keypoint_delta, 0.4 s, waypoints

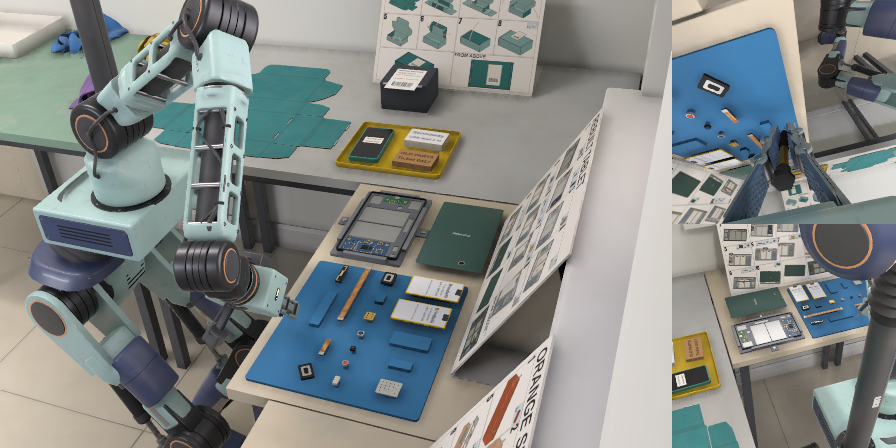R -146 802 930, 23 78 58, -93 0 37, 12. Base. Camera 1642, -4 57 82, 100 8 0

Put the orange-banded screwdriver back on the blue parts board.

R497513494488509492496510487 B500500500
